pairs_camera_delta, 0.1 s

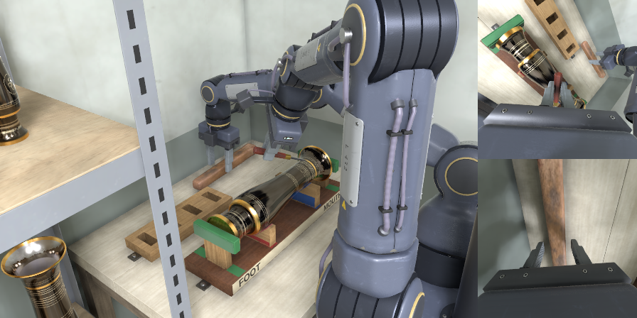R -54 14 1284, 1 87 49, 79 30 -53, 54. L 61 -16 925, -23 61 76, -7 -79 61, 12. Camera 653, -6 -88 -48

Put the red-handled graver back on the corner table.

R: position x=+6 y=-30 z=-26 rotation rx=-1.0 ry=+0.1 rz=+1.6 | L: position x=+0 y=+0 z=+0 grip=-12
